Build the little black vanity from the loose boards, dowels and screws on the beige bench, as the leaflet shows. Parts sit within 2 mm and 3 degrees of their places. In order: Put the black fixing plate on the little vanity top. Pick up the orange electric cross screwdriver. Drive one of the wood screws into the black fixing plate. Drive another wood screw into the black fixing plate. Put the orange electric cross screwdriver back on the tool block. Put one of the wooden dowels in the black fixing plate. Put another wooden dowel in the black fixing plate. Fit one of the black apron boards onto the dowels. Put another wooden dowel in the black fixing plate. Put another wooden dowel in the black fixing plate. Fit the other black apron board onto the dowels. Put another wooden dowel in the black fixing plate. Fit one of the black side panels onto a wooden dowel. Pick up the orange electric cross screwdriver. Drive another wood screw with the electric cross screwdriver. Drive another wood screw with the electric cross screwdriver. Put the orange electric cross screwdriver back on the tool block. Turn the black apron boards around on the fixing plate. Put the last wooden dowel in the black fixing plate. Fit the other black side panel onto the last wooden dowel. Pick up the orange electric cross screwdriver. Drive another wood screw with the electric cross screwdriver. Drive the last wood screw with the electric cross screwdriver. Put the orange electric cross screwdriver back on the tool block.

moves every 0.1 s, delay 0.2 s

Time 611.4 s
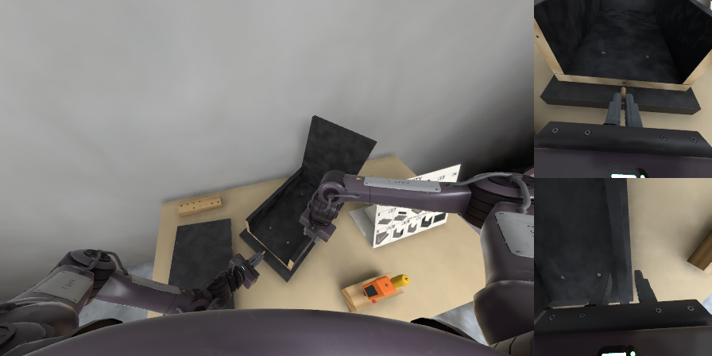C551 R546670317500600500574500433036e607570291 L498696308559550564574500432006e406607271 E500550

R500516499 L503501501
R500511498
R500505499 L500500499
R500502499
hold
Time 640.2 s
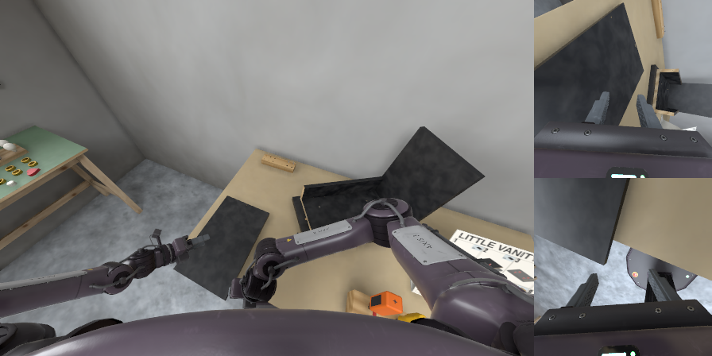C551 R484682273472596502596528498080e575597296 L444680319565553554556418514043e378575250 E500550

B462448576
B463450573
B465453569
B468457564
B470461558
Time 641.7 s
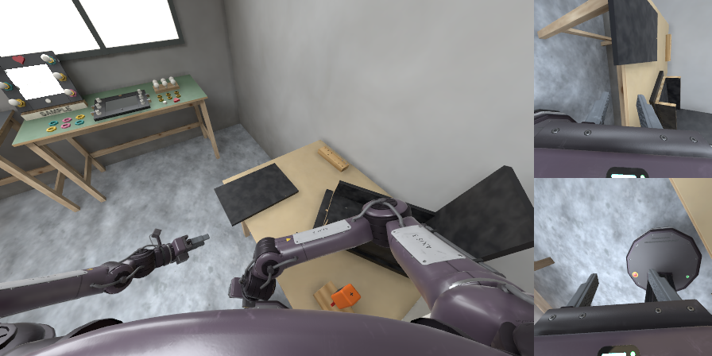C551 R483682273471596502596529498080e573597296 L443680319565553554556418514043e377575251 E500550

hold
hold
hold
hold
R501501499 L501500499
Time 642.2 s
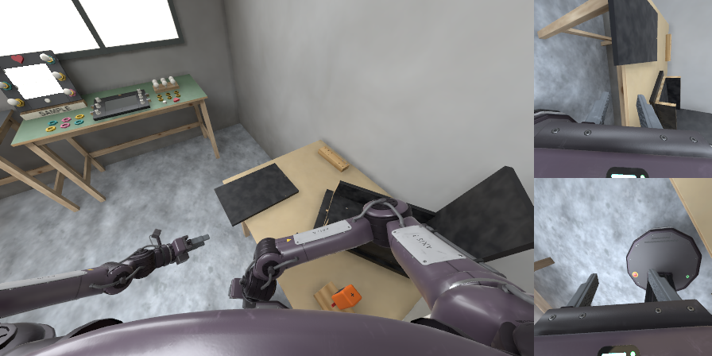C551 R483682273471596502596529498080e573597296 L443680319565554554556418514043e377575250 E500550

R501504499e500505500 L501504499e500506501
R501511499e500512500 L501511499e500512501
R501517499e499517500 L501517499e500519501
R501522499e499520500 L501522499e501523501
R501525499e499522499 L501525499e502525502
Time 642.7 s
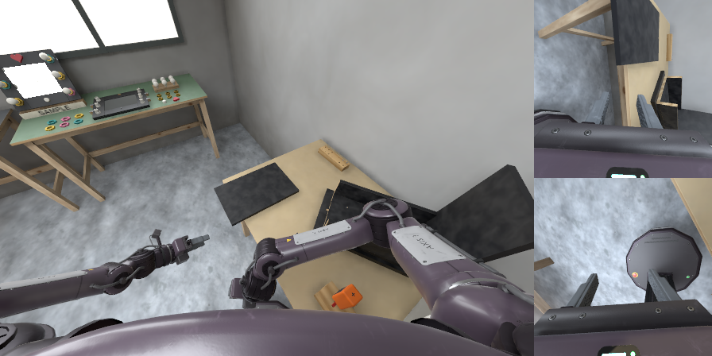C551 R484683273472596502596529498080e574597296 L443680319565554554556418514043e377575251 E500550

R501523499e500521499 L501522500e501523502
R501520499e500520500 L501519499e500520501
R501519499e499520501 L501518499e500520500
R501519499e499520501 L500518499e500520500
R500518499e499520500 L500518499e500520500
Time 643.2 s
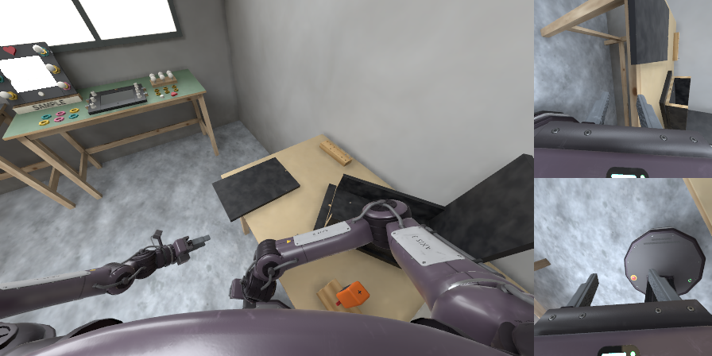C551 R484684273472596502596528498080e574597295 L444682319565553554556418514043e378577251 E500550

R500518500e500520500 L501518499e500520500
R501519500e500520500 L501519499e500521501
R501520499e500520500 L501520499e500521501
R501519499e499519500 L501519500e500521501
R501518499e499519501 L501518499e500520500
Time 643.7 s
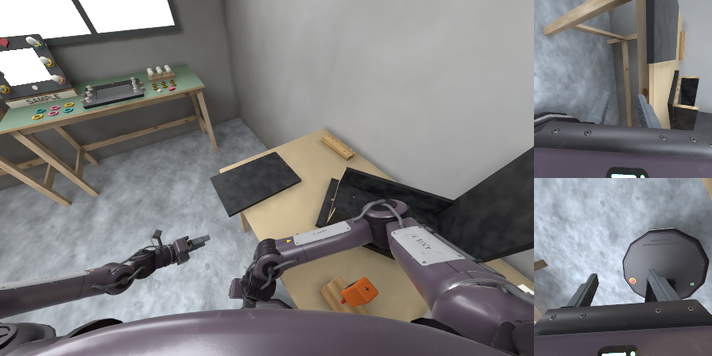C551 R484684273472596502596528498080e574597295 L443681318565553554556418514043e377576251 E500550

R501515499e500519502 L500514499e499517499
R501509499e500513501 L500508499e498511499
hold
hold
hold
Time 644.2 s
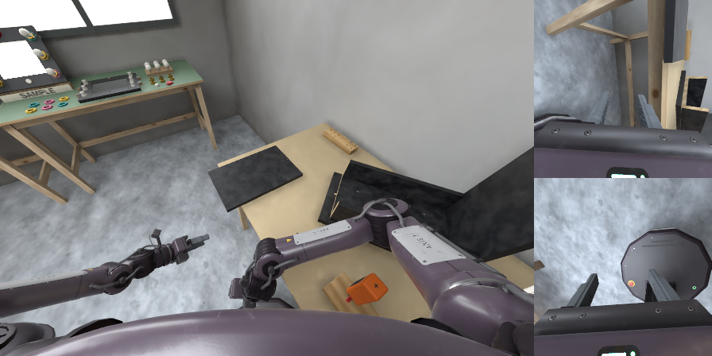C551 R484682273471596502596529498080e574597296 L443679319565553554556418514043e377575250 E500550

hold
hold
L501498508502497497500
L501495519504494493500
L500491534507489489500
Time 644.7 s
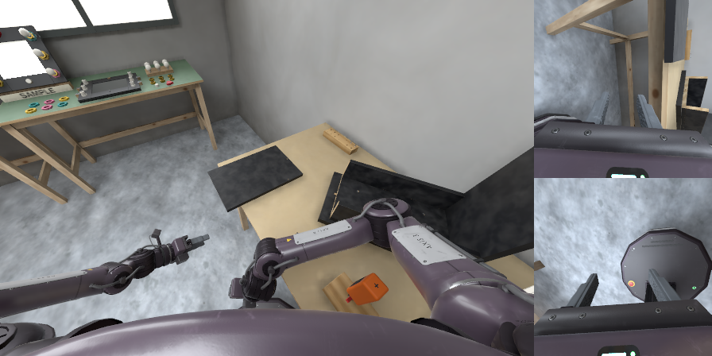C551 R484682273472596502596529498080e574597296 L443680319565553554555418514043e377575250 E500550

L499488546509485485500
L499485553511482482500
L498485555511481480500
L498485553511482481500
L497486549511483483500
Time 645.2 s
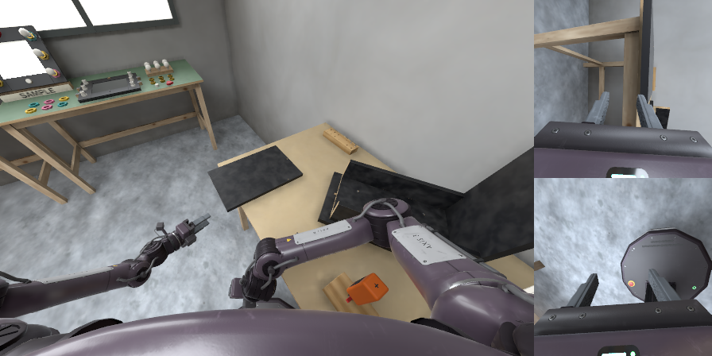C551 R484682273472596502596528498080e574597296 L443674342559526576527404511043e383588254 E500550

L497489536508486487500
L498493522505491491500
L499496511
R500500499 L500499502501498499500
hold
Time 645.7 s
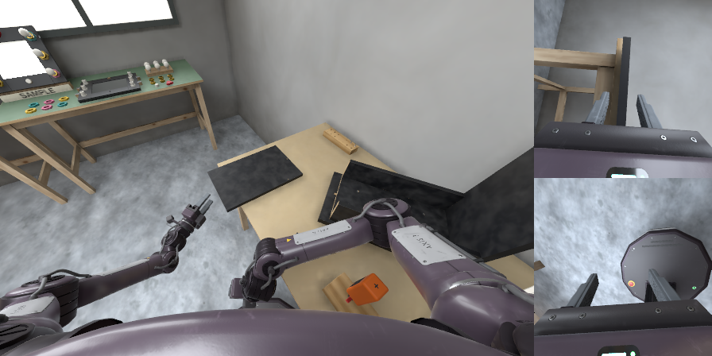C551 R483682273471596502596529498080e573597295 L441669363543500590500400500043e398606258 E500550

hold
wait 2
L502499500
L502499501
hold
hold
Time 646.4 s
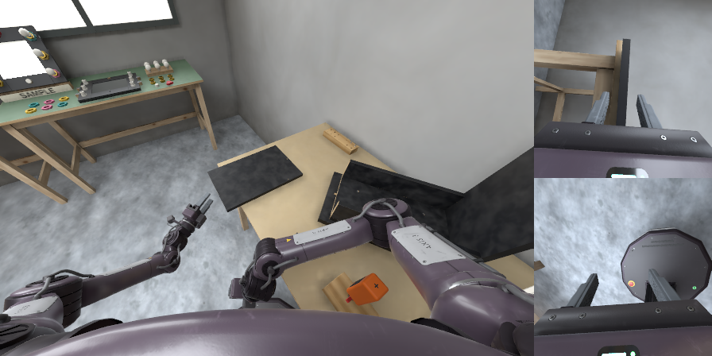C551 R483682273472596502596529498080e573597296 L441669363541500591500400500043e399607258 E500550

hold
L504499502
L507499507
L512498513
L516498517500501500500
L518498519
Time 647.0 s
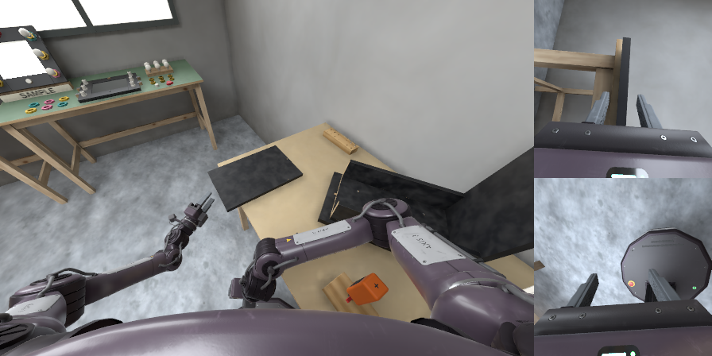C551 R483682273472596502596528498080e573597296 L443669365542500591500400500043e400608259 E500550

L518499518
L515498516
L512499512499500500500e510501512
L508499507
L505499504
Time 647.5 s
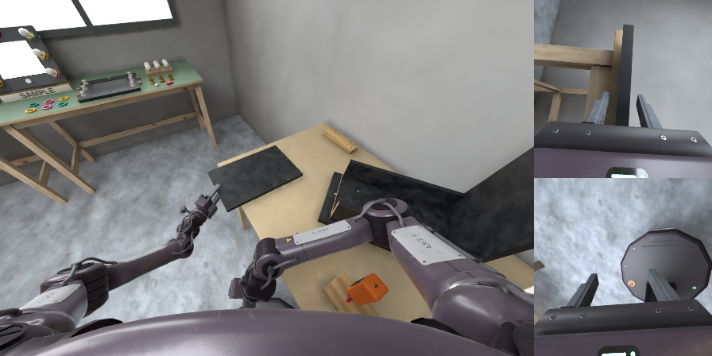C551 R483682273472596502596529498080e573597295 L452668375542500591500400500043e407610265 E500550

hold
hold
L501499499500500500460
L501499499500500500460
L501499499500500500460
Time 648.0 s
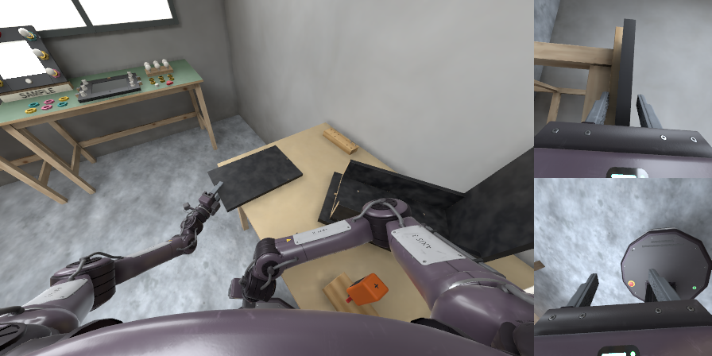C551 R483682273472596502596529498080e573597295 L454668377542500591500400500043e409610268 E500550

L501499499500500500460
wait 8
L501499498
hold
hold
R503492502499502500460 L500492498499500502500
R505483505498504500460 L500484499498500504500
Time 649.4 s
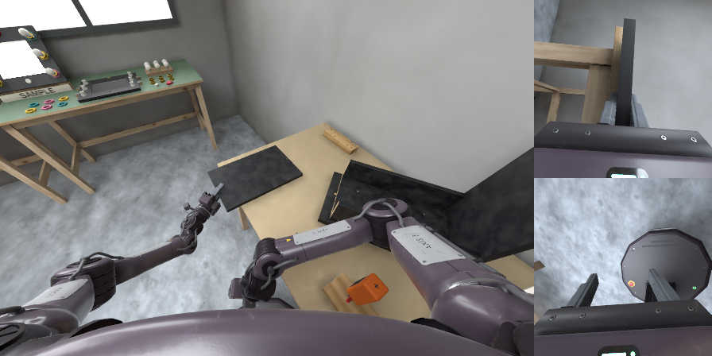C551 R483682273472596502596529498080e573597295 L454668377542500591500400500018e409610268 E500550

R508471509497508501460 L500471500496501508500
R511462513496511501500 L500461500495501510500
R515459519495514501468 L500455499494502511500
R518460523493517501500 L500452498493502512500
R522466528491521502500 L500451498493502513500
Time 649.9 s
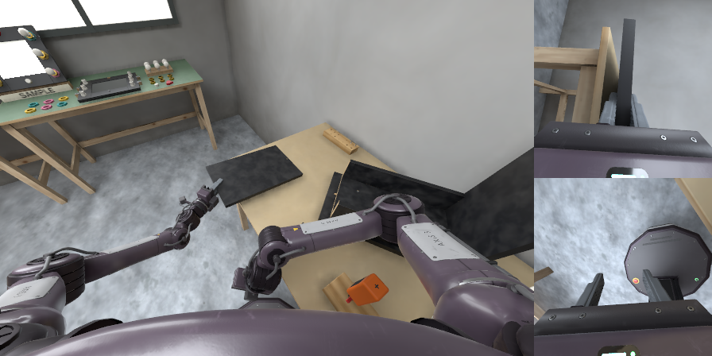C551 R487671277471596501595529485054e579593297 L454658377542510590510401506018e396599267 E500550

R525472533490525502500 L500452497493503513500
R527475535489527502500 L501452498493504513500
R527476536489528502500 L501452498493504514500e487467497
R528477537489528502500 L500452498494504514500e491470500
R528478538489528502500 L500452498494505514500
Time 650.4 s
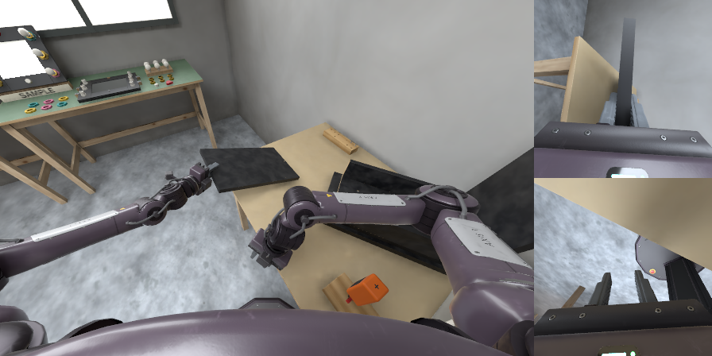C551 R499653293467594498578526443036e595583294 L454633377540533586535408519018e382578263 E500550

R528478538488528502500 L500451498494506516500
R527477537489528502500e517485492 L500452497495507516500
R527478535490526502500e514484494 L500454497495508516500
R525480532490524502500e511482496 L500455498496509516500
R519485524492519502500e506484499 L501457498497509517500
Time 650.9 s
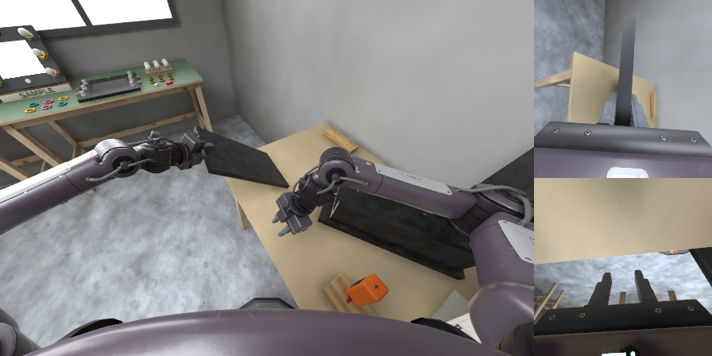C551 R514640315461592497535511407036e608575288 L453608376534556576562426527018e379564265 E500550

R512490515496512501500e503486501 L501460498498509516500
R506495506498506500500 L501463498498510515500
L500465498499510514500
L501466498500510513500e512479514
L502469498501509512500e511474510
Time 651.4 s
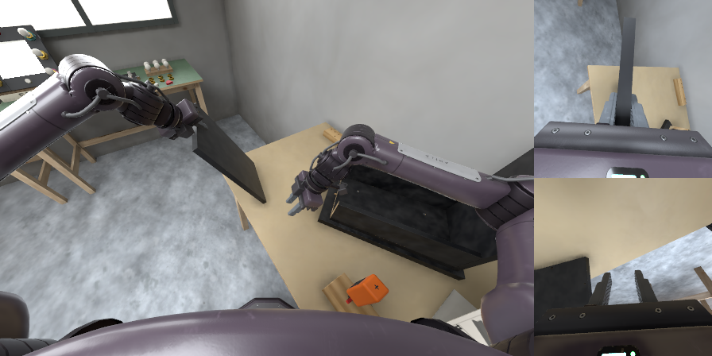C551 R523633327458591497505499400036e613567286 L452588375522575563587456521018e386553279 E500550

L502474498501510512500e510472506
L501477498501510512500e510471503
L499481498501510512500e509475501
R500499499 L499483499502510511500e508479501
L500487498502507508500e506485500
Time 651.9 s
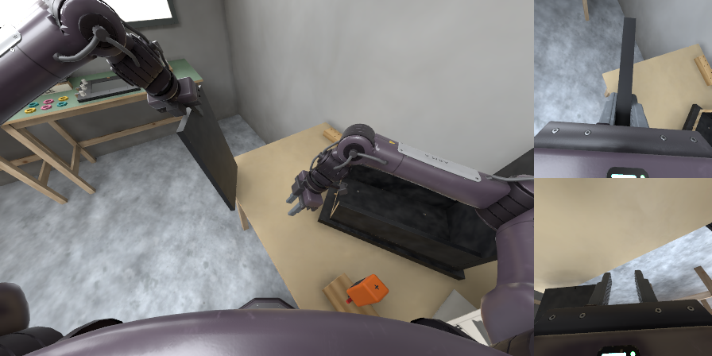C551 R523633326458591497505499400036e613568286 L451575374510582557599485503018e394537285 E500550

L500490497501504505500e505490500
L501494497500502502500e504494501
hold
L501495498502500500500
hold
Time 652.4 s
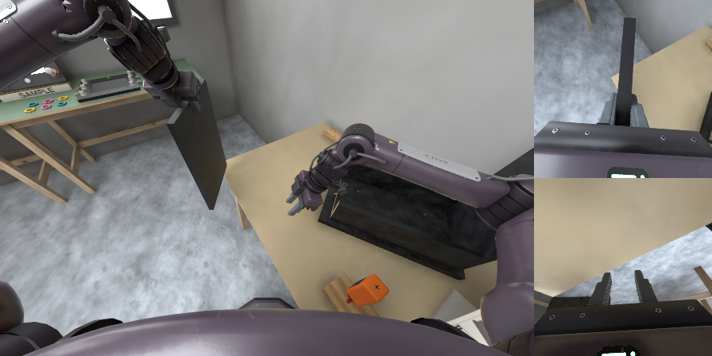C551 R523633327458591497505499400036e613568286 L451571374505583556600500491018e397529285 E500550

hold
hold
hold
hold
L501495497
hold
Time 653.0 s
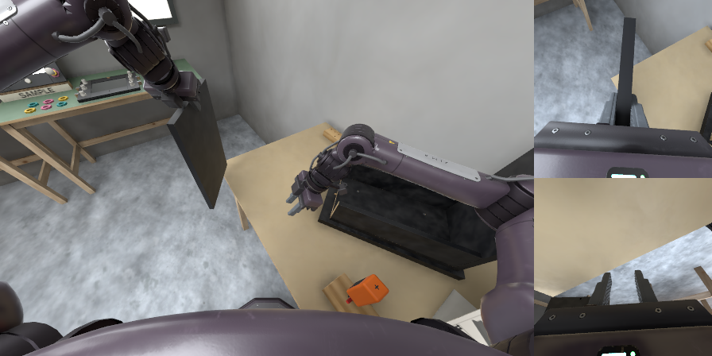C551 R523633327458591497505499400036e612568286 L451571375505582557600500491018e397530285 E500550

hold
B500499497
B500497486
B499493472
B499490458
B498487446
B498485437
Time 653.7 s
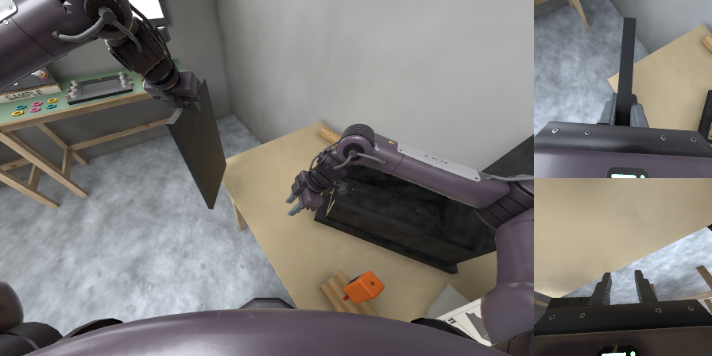C551 R523633327458591497505499400036e614568286 L451571374505582557600500491018e398529285 E500550

B497483432
B497483430
L499496496 B497483430
B498484433
B498486440
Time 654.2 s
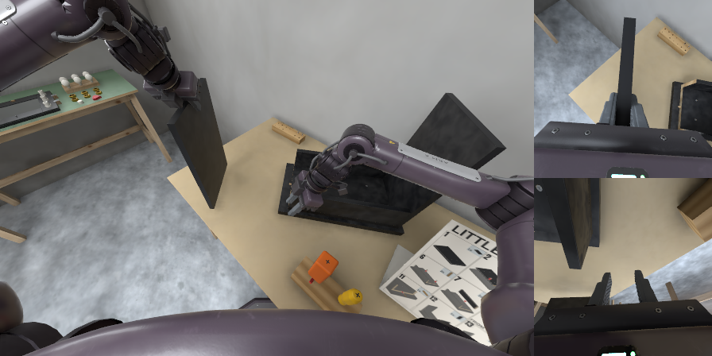C551 R523633326458591497505499400036e612568285 L451571374505582557600500491018e396530284 E500550

B498488450
B499491462
B499494475
B499497489
hold
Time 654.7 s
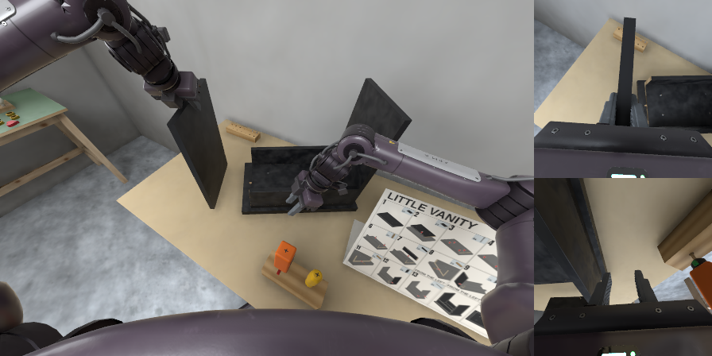C551 R522633326458591497505499400036e612568286 L451571374505582557600500491018e395530285 E500550

hold
hold
hold
hold
hold
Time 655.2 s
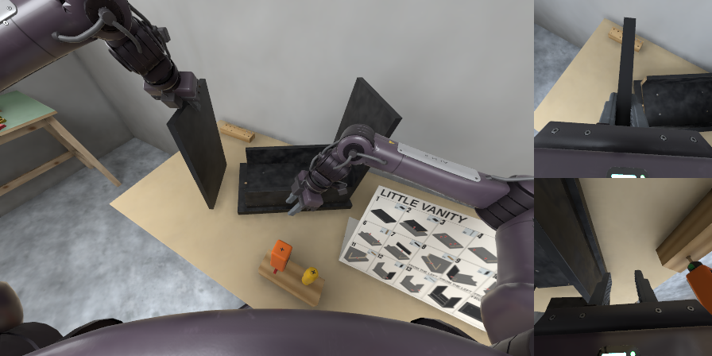C551 R523633327458591497505499400036e613568286 L451571374505582557600500492018e397530285 E500550

hold
hold
R499493501 L507496498501499500500e507494504
R497487505e494490508 L515496499501498500500e514487507
R495481513e490483513 L527494501501496500500e523480511
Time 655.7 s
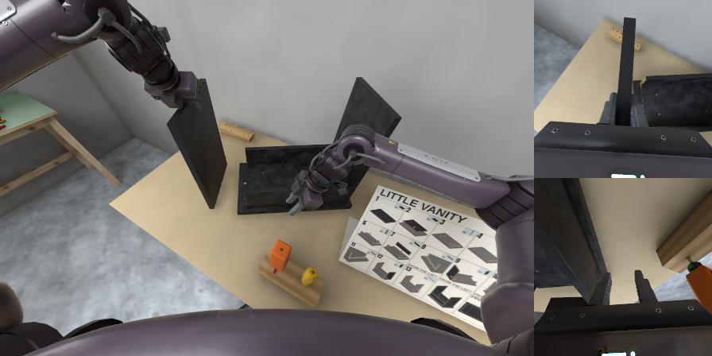C551 R523633327458591497505499400036e612568286 L451571374505582557600500491018e397530285 E500550

R492479520e485480516 L535494502500494500500e532476514
R489485526e480481519 L540495503501494500500e538474513
R487496530e476489520 L536495503501494500500e538476510
R487508528501499500500 L527494501501495501500e533480507
R489516522 L517495499501497501500e525485503
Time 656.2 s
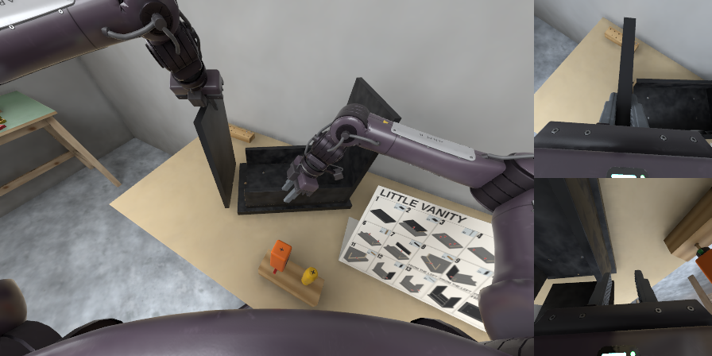C551 R519625336458591497505499400036e607559293 L466571376500582557600500500018e409519290 E500550

R492517514 L507496498e514492501
R495513507 Le506498502
R498507502
hold
hold
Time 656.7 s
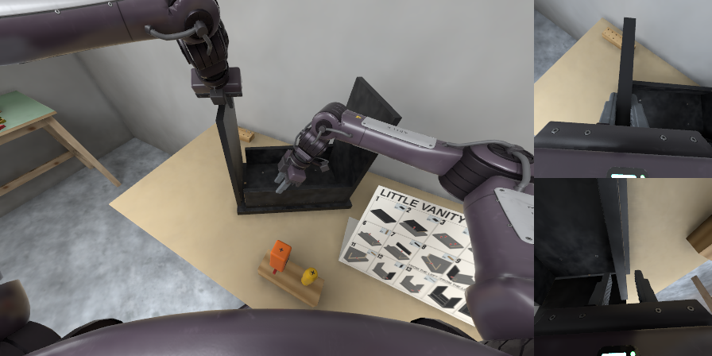C551 R513632347458591497506500400036e597560299 L474570377497582557600500506018e419512290 E500550

hold
hold
hold
R500498498 L499495497
hold
R500498498
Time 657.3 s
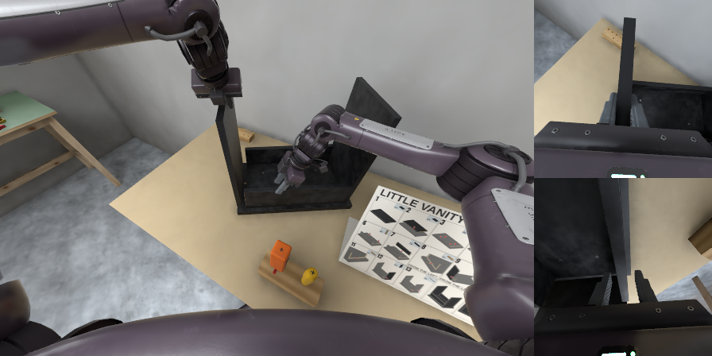C551 R513633348458591497506500400036e597561299 L474571377497582557600500505018e419512291 E500550

hold
hold
R500499498 L501497498e505498501
L502499498e507496501
L503500499500500500500e508496501
L503500499e509497502
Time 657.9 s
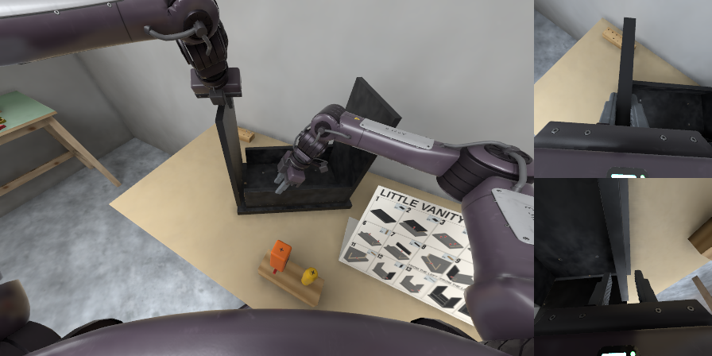C551 R513632347458591497506500400036e597561299 L474571377497582557600500505018e419512290 E500550

L502499499e507499503
L501498499e505501503
L501498498500500500500e505501503
Le504501503
hold
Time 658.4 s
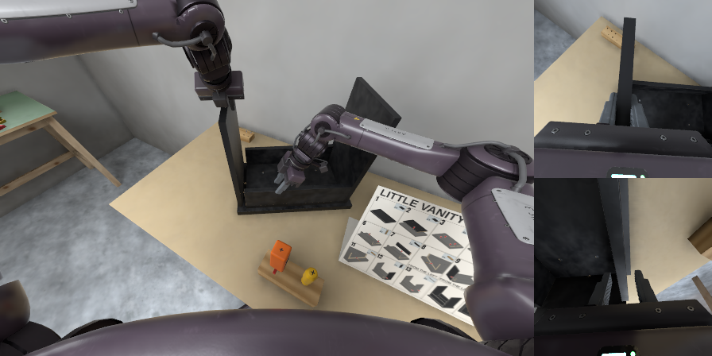C551 R513632347458591497506500400036e597561299 L475573378497582557600500505018e421511290 E500550

L500495497
hold
hold
hold
hold
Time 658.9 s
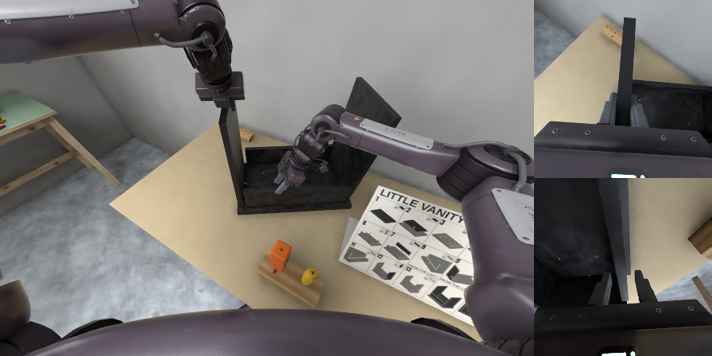C551 R513632347458591497506500400036e597561299 L475573378497583556600500505018e421511291 E500550

L500497498
L500498497
L499499497
L500501497
L500502498
L500505498500500500510
L499505498500500500509
hold
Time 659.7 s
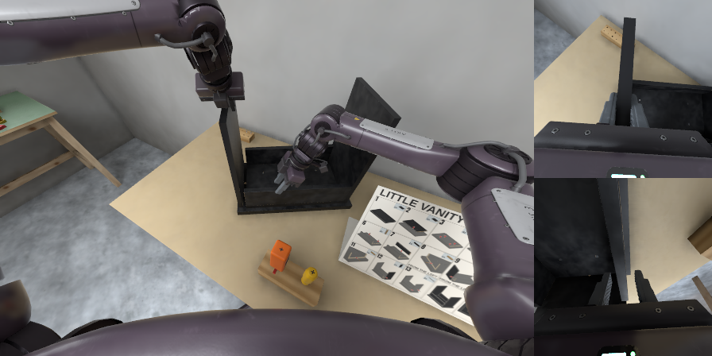C551 R513632348458591498506500400036e597561299 L475573379497583556600500505018e421511291 E500550

hold
hold
hold
hold
hold
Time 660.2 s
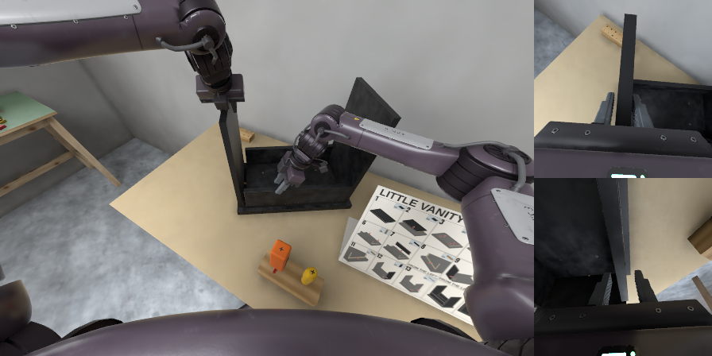C551 R513633348458591498506500400036e597561299 L475575379497583556600500505027e421512292 E500550

hold
hold
L500499498500500500517
hold
L500499499
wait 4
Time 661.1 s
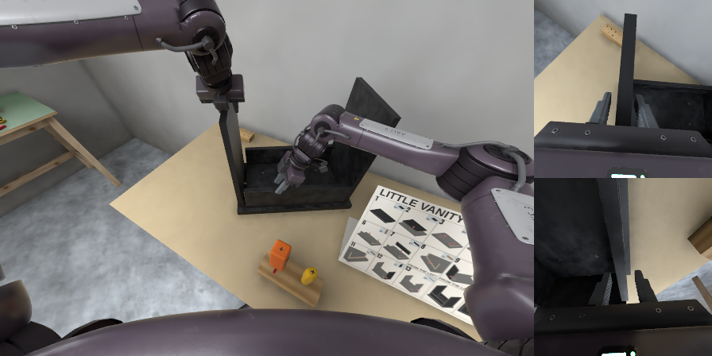C551 R513632348458591498506500400036e597561299 L475575379497583556600500505043e421512292 E500550

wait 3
L500499498500500500460
L500499498500500500460
L500499499501500500460
hold
L499500498500500500500
L500500498500500500472
hold
hold
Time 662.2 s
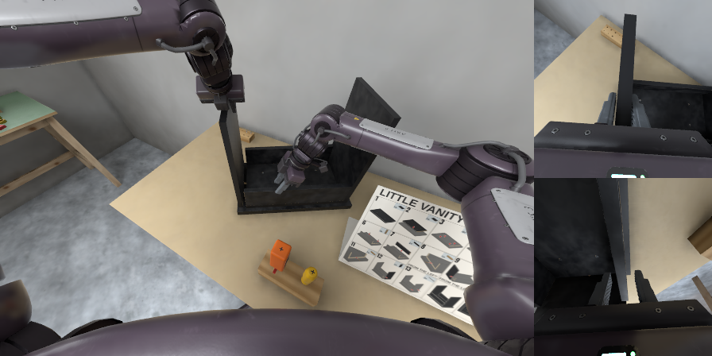C551 R513632348458591498506500400036e597561299 L475575379497582556600500505018e421512292 E500550

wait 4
L499499498
L499498498
L500496498
L500495498
L500494498
L500492498
hold
L501493497
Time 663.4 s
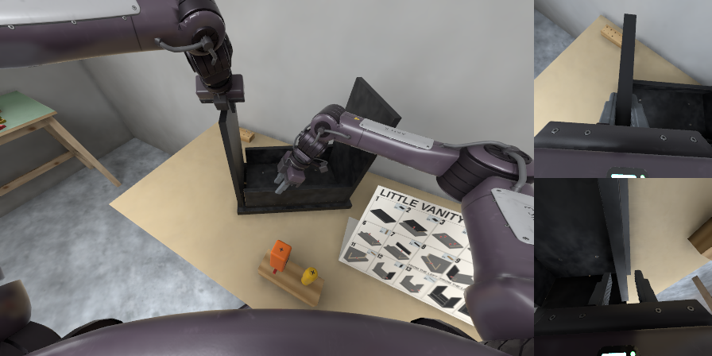C551 R513632347458591497506500400036e597561299 L475574378497583556600500505018e421512291 E500550

L500495497
L500497496
L500499497500500500500
L500500497
L500500497
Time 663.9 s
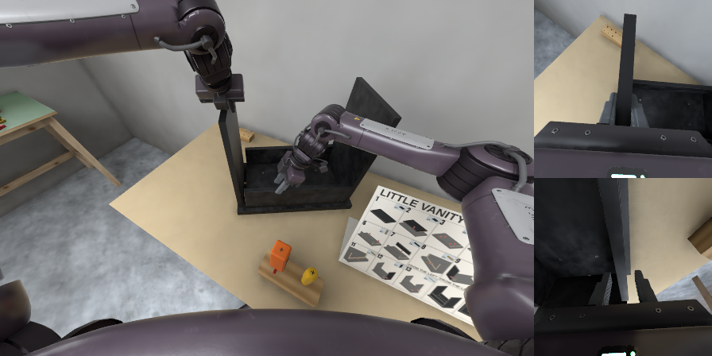C551 R513632347458591498506500400036e597561299 L475574378497583556600500505018e421511291 E500550

hold
L500500498500500500510
L500500498500500500509
hold
hold
hold
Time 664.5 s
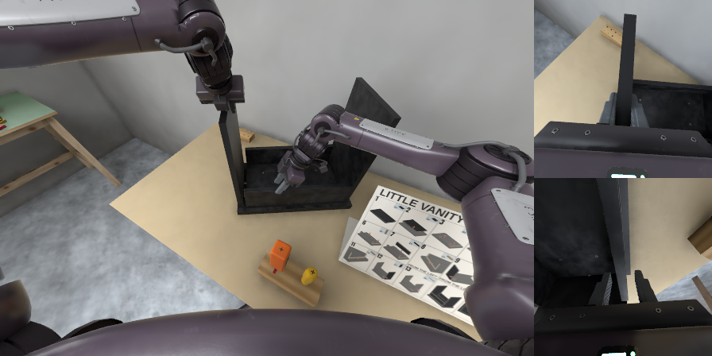C551 R513632348458591498506500400036e597561299 L475575378497582557600500505018e421512291 E500550

hold
hold
hold
hold
hold
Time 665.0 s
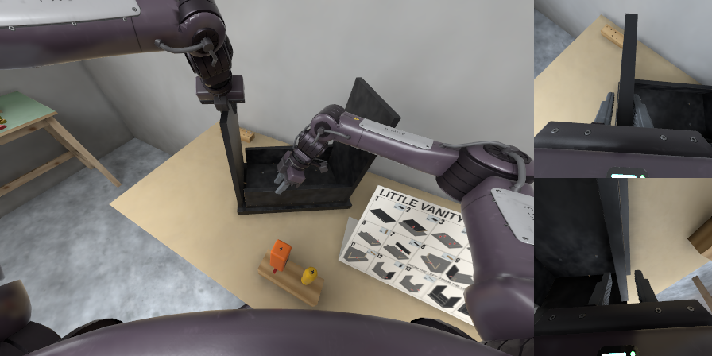C551 R513633348458591498506500400036e597561299 L475575378497582556600500505027e421512292 E500550

hold
hold
L500499499500500500517
hold
hold
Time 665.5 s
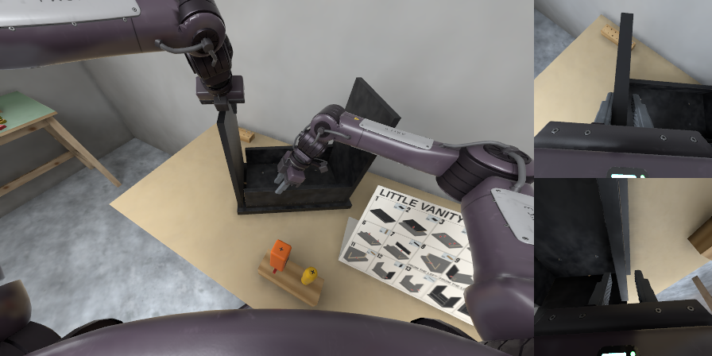C551 R513632348458591498506500400036e597561299 L475575378497582556600500505027e421512292 E500550

hold
hold
hold
hold
hold
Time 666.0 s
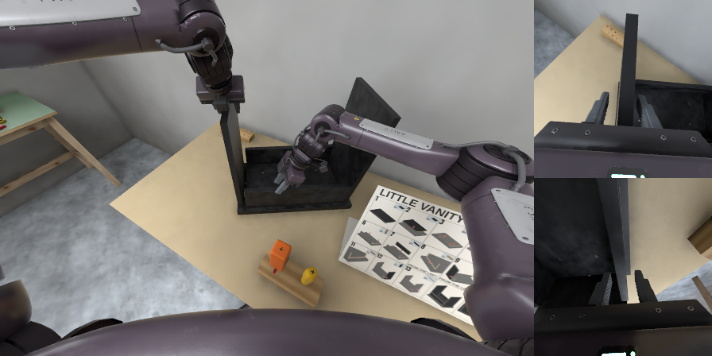C551 R513632348458591498506500400036e597561299 L475575378497583556600500505044e421512292 E500550

hold
hold
hold
hold
hold
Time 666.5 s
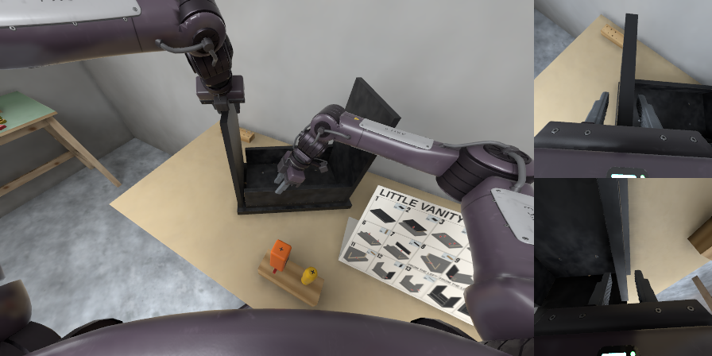C551 R513632348458591498506500400036e597561299 L475575378497583556600500505044e421512292 E500550

hold
hold
hold
hold
hold
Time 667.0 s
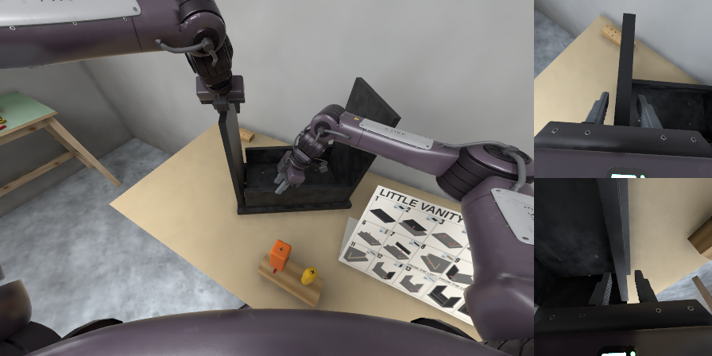C551 R513632348458591498506500400036e597561299 L475575378497583556600500505044e421512292 E500550

hold
L499500499500500500483
hold
L500499498
L500499498
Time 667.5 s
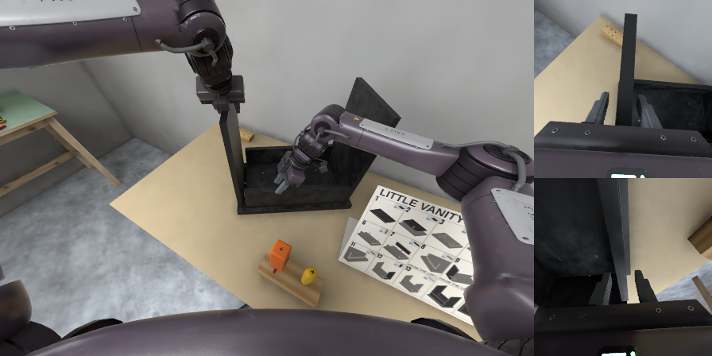C551 R513632348458591498506500400036e597561299 L475575378497583556600500505044e421512292 E500550

hold
hold
hold
hold
hold
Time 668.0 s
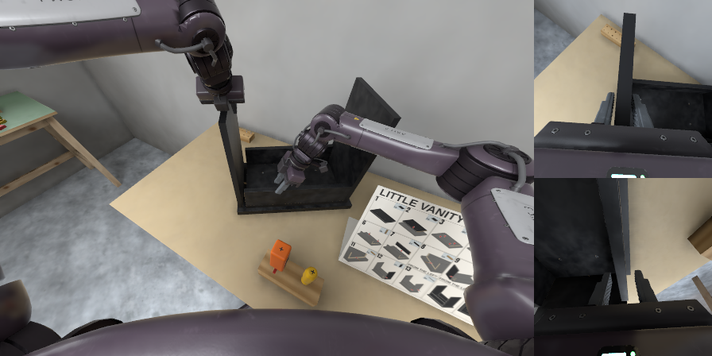C551 R513632348458591498506500400036e597561299 L475575378497583556600500505027e421512292 E500550

hold
hold
hold
hold
hold
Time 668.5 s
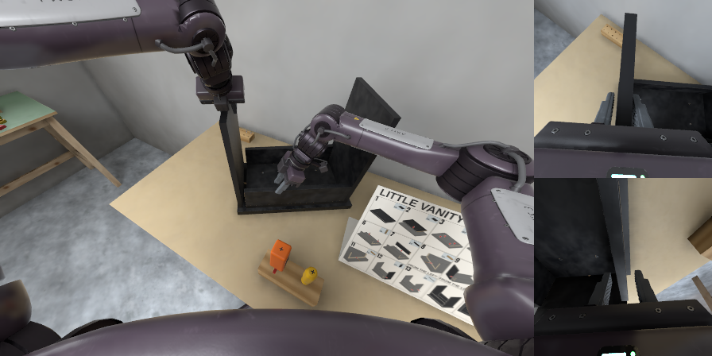C551 R513632348458591498506500400036e597561299 L475575378497583556600500505027e421512292 E500550

hold
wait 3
L500499499500500500517
hold
hold
hold
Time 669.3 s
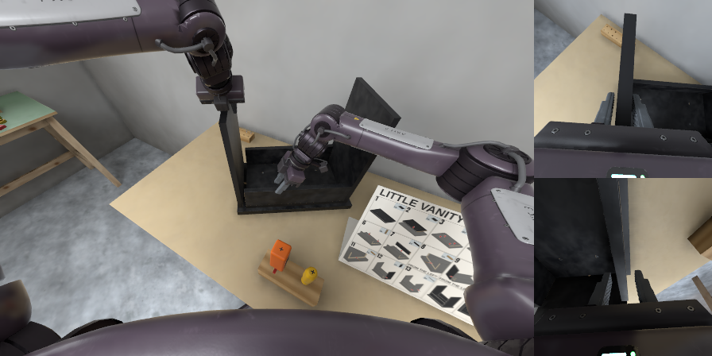C551 R513632348458591498506500400036e597561299 L475575378497583556600500505027e421512292 E500550

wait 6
L500499498500500500460
L500499498500500500460
L500499499500500500460
hold
L499500498500500500467
